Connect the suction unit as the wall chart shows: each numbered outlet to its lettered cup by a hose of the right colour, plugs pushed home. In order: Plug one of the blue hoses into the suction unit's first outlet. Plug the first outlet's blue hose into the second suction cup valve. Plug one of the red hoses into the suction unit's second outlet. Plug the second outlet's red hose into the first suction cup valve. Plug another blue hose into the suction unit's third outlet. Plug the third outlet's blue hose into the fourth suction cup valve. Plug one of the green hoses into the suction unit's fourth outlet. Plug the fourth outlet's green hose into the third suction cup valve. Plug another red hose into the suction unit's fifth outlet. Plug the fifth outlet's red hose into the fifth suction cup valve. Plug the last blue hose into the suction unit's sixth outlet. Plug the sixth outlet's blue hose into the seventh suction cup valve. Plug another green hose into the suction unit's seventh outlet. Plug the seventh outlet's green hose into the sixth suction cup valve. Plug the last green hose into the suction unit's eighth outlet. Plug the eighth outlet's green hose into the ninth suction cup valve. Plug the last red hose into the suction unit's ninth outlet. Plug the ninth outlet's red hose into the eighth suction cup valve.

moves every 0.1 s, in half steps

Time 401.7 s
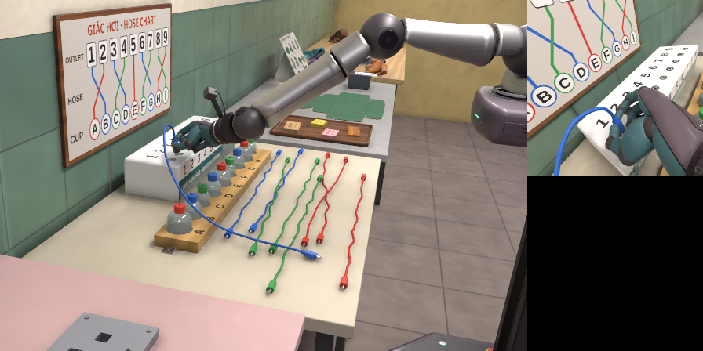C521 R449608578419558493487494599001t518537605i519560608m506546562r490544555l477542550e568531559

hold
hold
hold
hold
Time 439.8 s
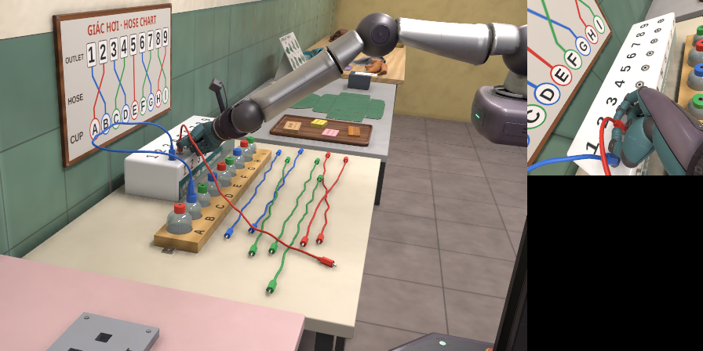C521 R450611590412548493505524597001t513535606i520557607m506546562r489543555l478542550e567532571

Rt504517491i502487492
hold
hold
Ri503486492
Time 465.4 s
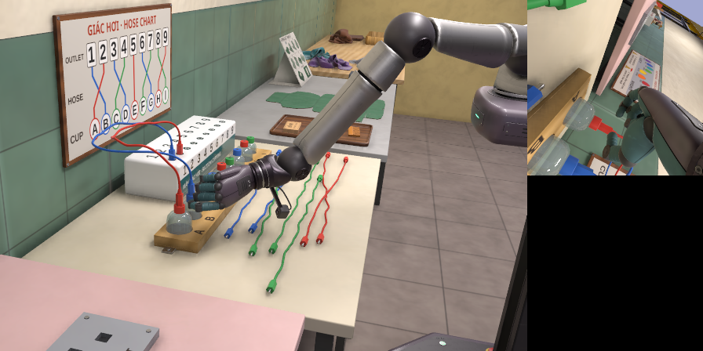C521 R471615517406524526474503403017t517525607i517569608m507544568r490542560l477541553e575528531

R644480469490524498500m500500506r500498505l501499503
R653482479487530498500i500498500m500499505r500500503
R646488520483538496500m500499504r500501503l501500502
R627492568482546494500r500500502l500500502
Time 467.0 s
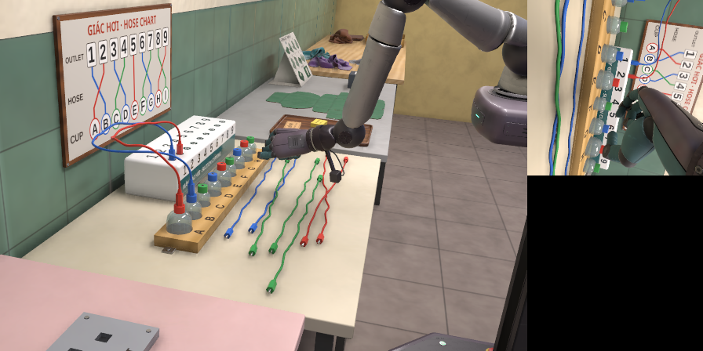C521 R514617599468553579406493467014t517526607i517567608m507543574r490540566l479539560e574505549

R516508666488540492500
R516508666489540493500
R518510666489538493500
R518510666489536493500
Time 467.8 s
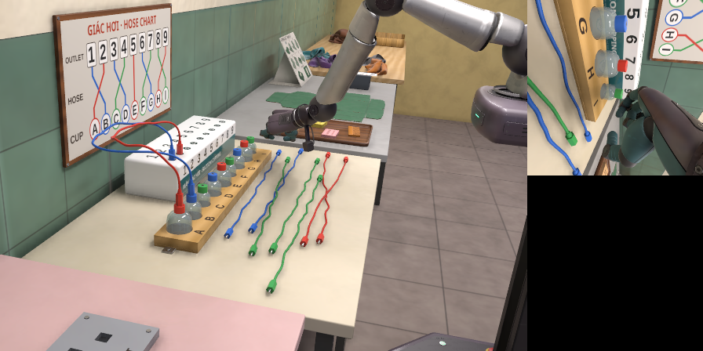C521 R521622656507565576401498511014t517526607i517567608m507543574r490540566l479539560e572510579

R514508627490524498500
R512506606493520498500
R510502579494516500500
R507502554496512498500
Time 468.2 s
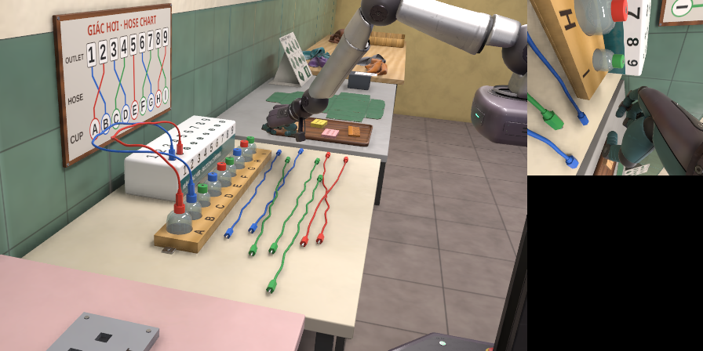C521 R523623673516568572402500522014t517526607i517567608m507543574r490540566l479539560e572516588

R503500529
R503500513
hold
hold
hold
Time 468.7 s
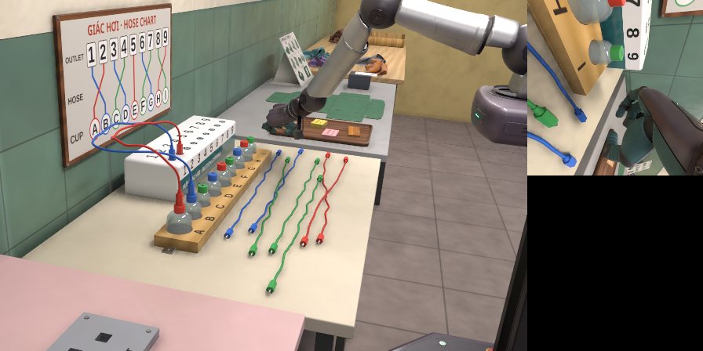C521 R523623677519568571403501525014t517526607i517567608m507543574r490540566l479539560e572518589

R499542498501498502500
R496582495501494502500
R496596495501494502500
R497576497
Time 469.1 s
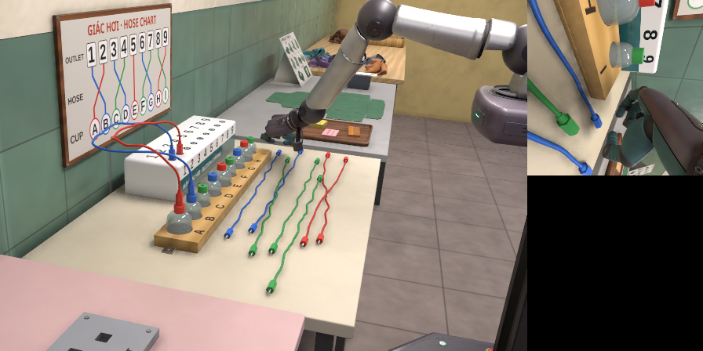C521 R522634676517568571403501523014t517526607i517567608m507543574r490540566l479539560e571526591

R500550497
R503536497e502528517
R503522500e503520513
R501512502e503512513
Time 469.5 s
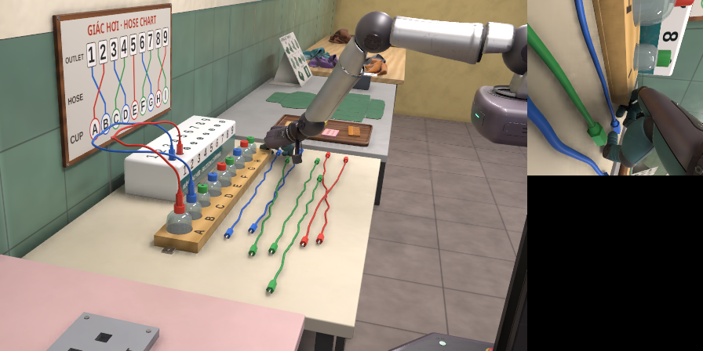C521 R522641676516568572402500522014t517526606i517567608m507543574r490540566l479539560e571532593

R503510500e500512500
Rt501505500i500496500e499512498
R504510499499498498500
Ri500496501
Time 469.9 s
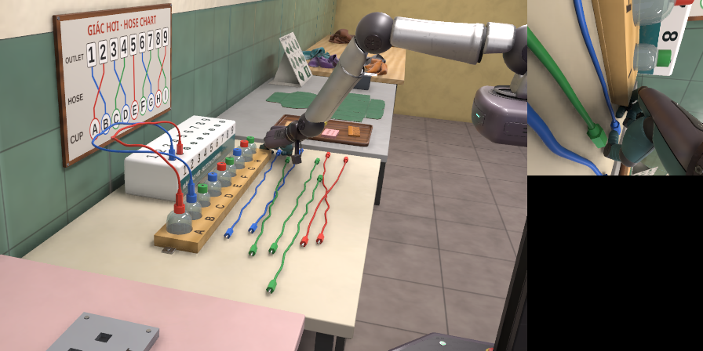C521 R521641676515568572402499522010t516529606i517565607m507543574r490540566l479539560e571533594

Ri500496500
Rt501502500i500496500
Ri501495500
Rt501497500
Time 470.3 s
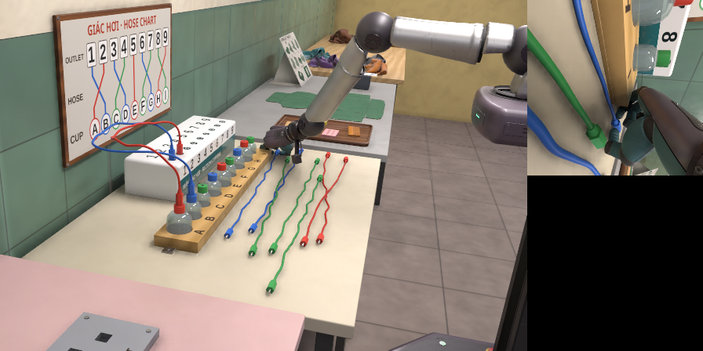C521 R521641677515568572402499521006t517532606i518563607m507543574r490540566l479539560e572533594

hold
Ri501495501
Rt501503499i501497499
Rt502511496i502491495m500500498r500501498l500500498
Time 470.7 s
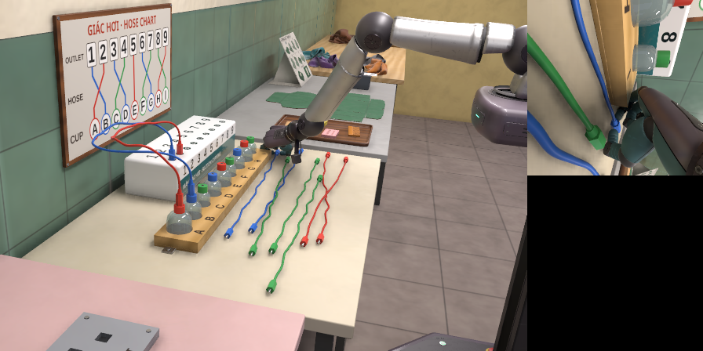C521 R521641677515568572402499521007t517531605i518561607m507543574r490540566l479539560e572533594

Rt502518492i503485491m500500497r500500497l500500497
Rt502517492i503484491m500500497l501500497
Rm500500497r500500497l501500497
Rm500500497r500500497
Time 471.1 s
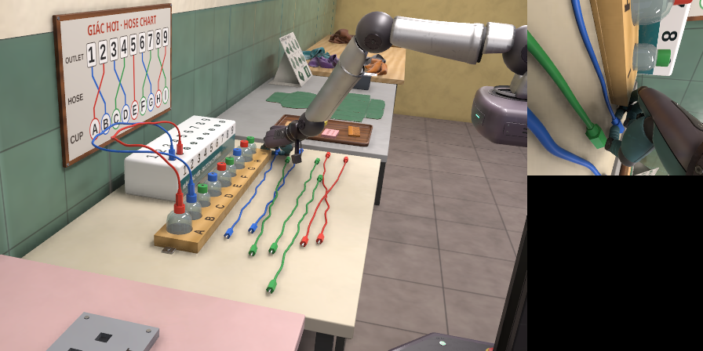C521 R521641677515568571402499522001t518535605i519559606m507543570r490540562l479539556e572533594

R507510496500500497500t502515492m500500497l500500497
R507508496m500500497r500500497
R507498496
R507484496m500500497r500501497l500501498
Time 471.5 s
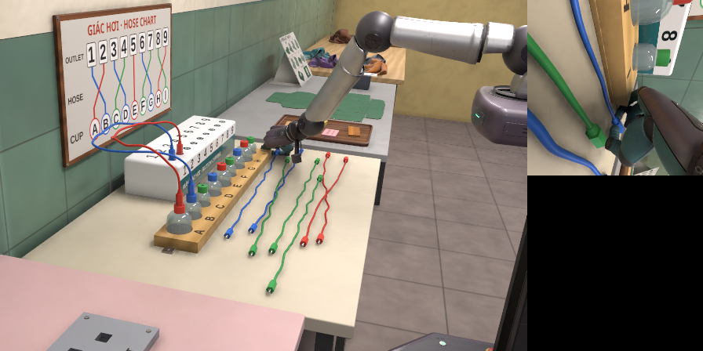C521 R522641676516569571402499522001t518536605i519559606m507544566r491540559l479539554e572532594

R506464498
R503448497
R503456500t500511494i502487493m500501498r499501498l500501499
R503476500t500506497i501491496m500501498l500501498
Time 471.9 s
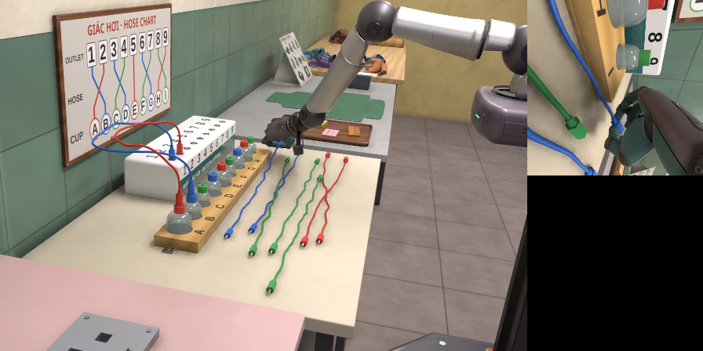C521 R522635676516568571402500521001t519535605i519559607m507544564r490541557l479540552e572526593

Rt499505497i500493497l500501499
Rm500501499r500502499l500501499
hold
hold
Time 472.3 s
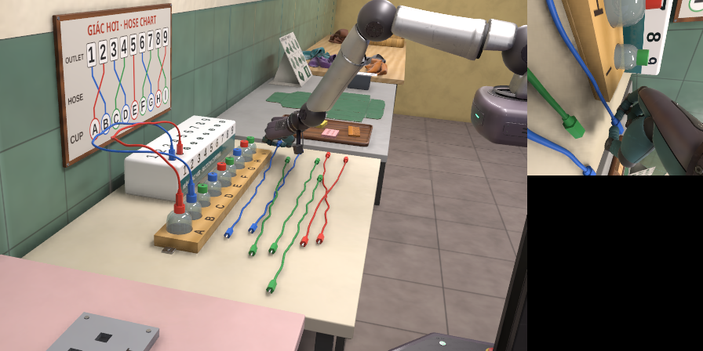C521 R522634676516568572402500522003t518534605i518559607m507545562r490543556l478542551e572525593

R500474497495504507500
R495448494491506511500t500507496
R493428492486510515500i502493496
R491420489483510517500
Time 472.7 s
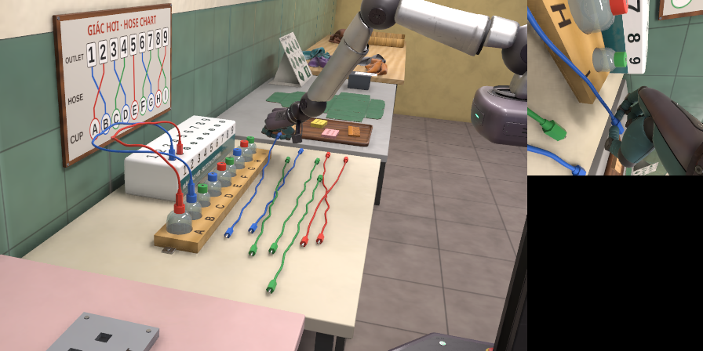C521 R521626675514573567403495526003t518535605i519559607m507545562r490543556l478542551e573518593

R491396487479514521500
R486366480472518529500
R482348470469522534500t500508496i501492496
R477348454466522537500t500510495i501490495
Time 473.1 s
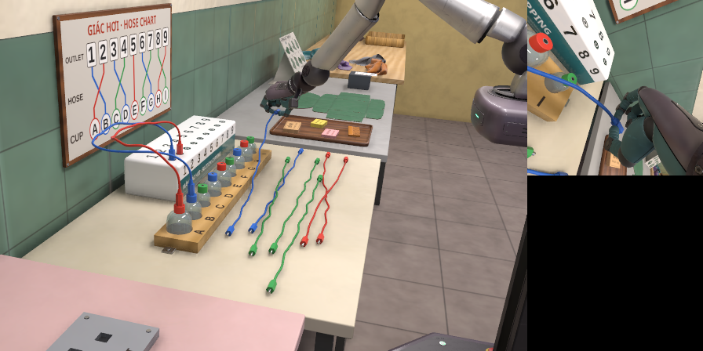C521 R518604671506584553409483537003t518535605i520559607m507545562r490543556l478542551e580499594

R471360435466524537500t500512493i501488493
R465372416466524537500t501514492i502486492e538412436
R460390398467524536500t502516491i503484491e529428420
R459404385469522537500t502518489i504483489e524442408
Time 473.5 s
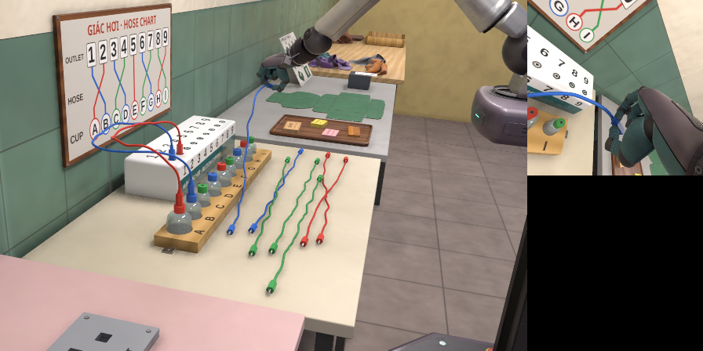C521 R510582655492593535420473554002t518535605i518558607m507545562r490543556l478542551e587482585

R456418375470520536500t501516491i503485491e518458398
R455428367470520536500t500512494i502488493e516468399
R454438363472520535500t500507496i502492496m500500499r500501499l500501499
R454444363472520535500t500506497i502493496l500501500
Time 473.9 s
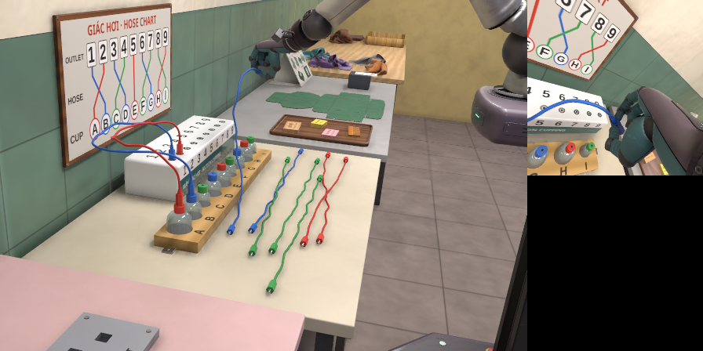C521 R501570631475595521434468568002t518535605i519558607m507545562r490543555l478542550e591474568

R452450362472520535500
R449456364470520536500i501493496m500500501r500500501
R447470371469520537500
R444486385469520537500
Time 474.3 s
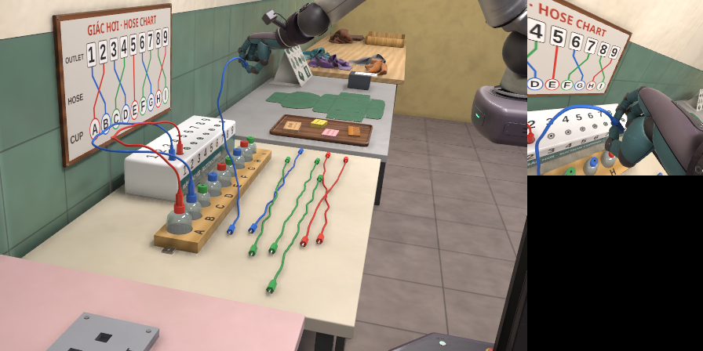C521 R491563607456590508451469581002t518535605i519558607m507545562r490544556l478543550e595471559

R439512407467522539500
R437538433467522539500e455556457
R436570465466522540500
R436598497466520537500
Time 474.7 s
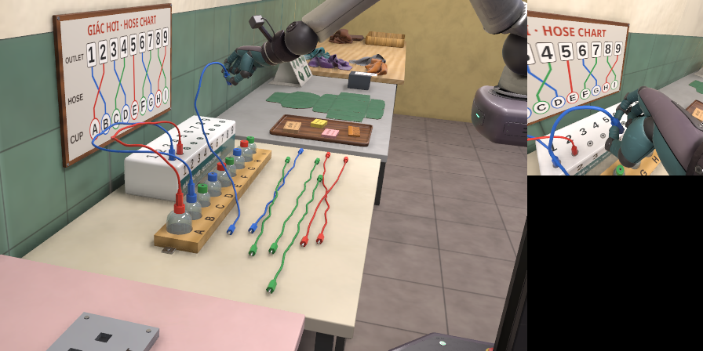C521 R479570596437578499469476592003t518535605i519558607m507545563r490544556l478543551e588479552

R439622524465520536500t500508496i501492496l501499500
R440634541468520533500t500510494i501490494
R439634542471518530500t501512493i502488493
R438624535475516526500t502514492i503486492
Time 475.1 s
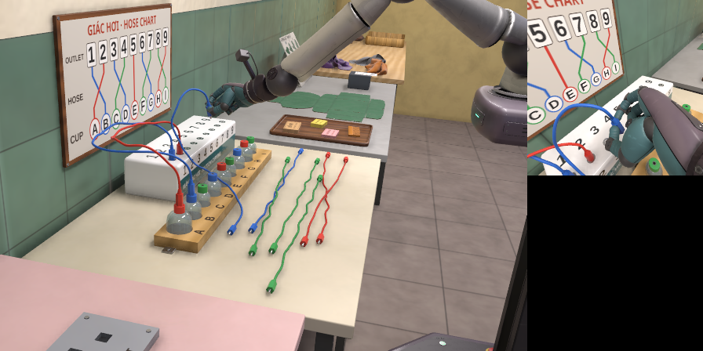C521 R467592601423564493483490598002t518535605i521558607m507545563r490543556l478542551e575501557

R442602521483510520500t502516491i503485490
R447582511490508513500t502518490i501483489
R457558502494504508500
R467540502t502520489i504481488
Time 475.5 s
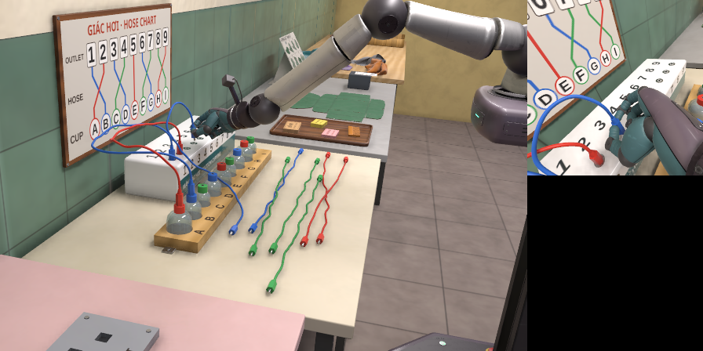C521 R457606602418557493488495599002t518535605i519558607m507545563r490543556l478542551e569521562

R483520502
Rt501516492i503484491r499500499
R501500502t500511494i502488493m500500499l500501499
Rt500508496i502490495
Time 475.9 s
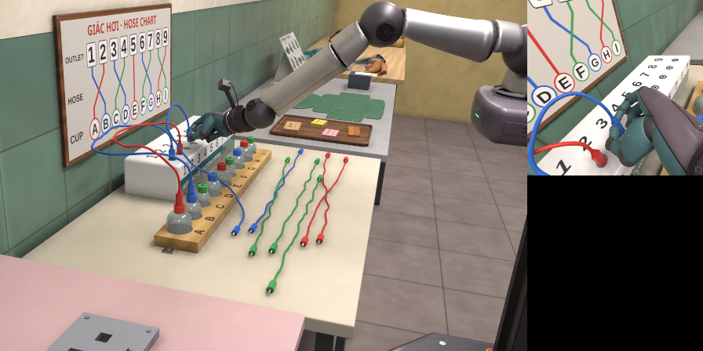C521 R455608602418557493488495599002t518535606i518558608m507545562r490543555l478542550e568525564

hold
Rl500500501
hold
hold
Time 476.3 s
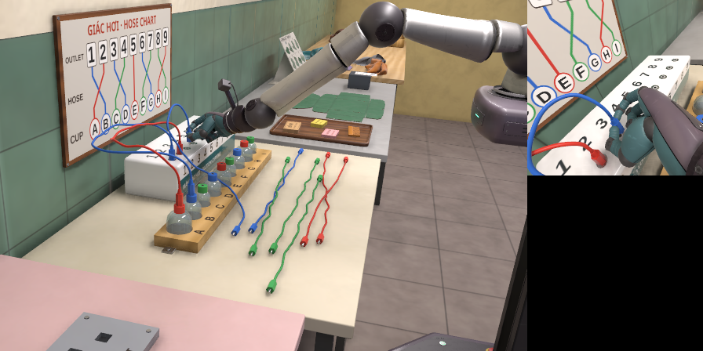C521 R455608602418557493488495599002t518535606i520558608m507545562r489543555l477542551e568525564

R503498500498502501500
R500500500497504505500
R498502501492506509500
R496504501489506509500
